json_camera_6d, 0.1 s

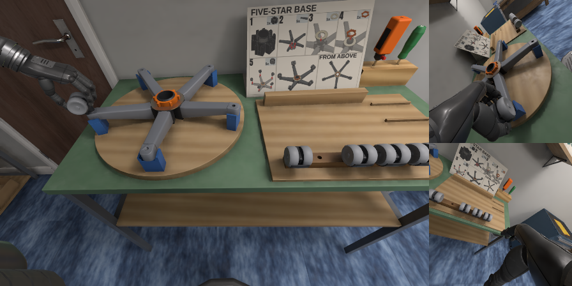R 438 91 121, 7 66 75, 37 -71 60, 96, tips 15 -12 123, 21 106 124, 4 106 125, -13 107 122, -28 104 102. L -397 -116 538, 6 65 76, -96 24 -13, 47, tips 15 -15 124, 20 -77 125, 4 -77 125, -13 -76 122, -28 -83 110. Base. Head 22 39. Camera 433, -6 -67 -74
{"right": {"position": [0.438, 0.091, 0.121], "rotation": [-0.928, -0.233, 0.290, 0.366, -0.711, 0.600], "gripper": 0.096, "thumb": [0.015, -0.012, 0.123], "index": [0.021, 0.106, 0.124], "middle": [0.004, 0.106, 0.125], "ring": [-0.013, 0.107, 0.122], "little": [-0.028, 0.104, 0.102]}, "left": {"position": [-0.397, -0.116, 0.538], "rotation": [0.271, 0.723, -0.635, -0.961, 0.244, -0.132], "gripper": 0.047, "thumb": [0.015, -0.015, 0.124], "index": [0.020, -0.077, 0.125], "middle": [0.004, -0.077, 0.125], "ring": [-0.013, -0.076, 0.122], "little": [-0.028, -0.083, 0.110]}, "base": [0.000, 0.000, 0.000], "head": [0.380, 0.676]}

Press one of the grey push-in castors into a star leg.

{"right": {"position": [0.437, 0.090, 0.121], "rotation": [-0.928, -0.232, 0.291, 0.366, -0.712, 0.600], "gripper": 0.096, "thumb": [0.015, -0.012, 0.123], "index": [0.021, 0.106, 0.124], "middle": [0.004, 0.106, 0.125], "ring": [-0.013, 0.107, 0.122], "little": [-0.028, 0.104, 0.102]}, "left": {"position": [-0.398, -0.118, 0.536], "rotation": [0.268, 0.721, -0.639, -0.962, 0.240, -0.132], "gripper": 0.032, "thumb": [0.018, -0.055, 0.111], "index": [0.020, -0.055, 0.120], "middle": [0.005, -0.064, 0.122], "ring": [-0.012, -0.071, 0.121], "little": [-0.028, -0.083, 0.110]}, "base": [0.000, 0.000, 0.000], "head": [0.379, 0.675]}
